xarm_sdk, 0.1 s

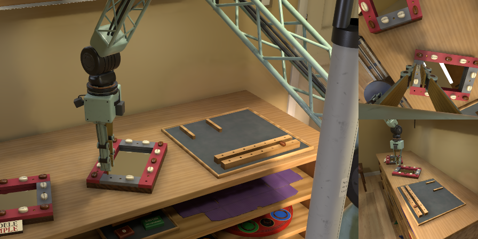R 823 265 870, 0 0 -100, 79 -61 0, 17. Camera -496 745 1681, 79 -44 -43, -48 -88 1
arm.set_servo_cartesian([823.1, 264.8, 869.8, 180.0, 0.1, 52.2])
arm.set_gripper_position(83)

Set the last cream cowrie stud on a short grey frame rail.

arm.set_servo_cartesian([818.3, 257.7, 866.8, 179.9, 0.1, 52.2])
arm.set_gripper_position(57)
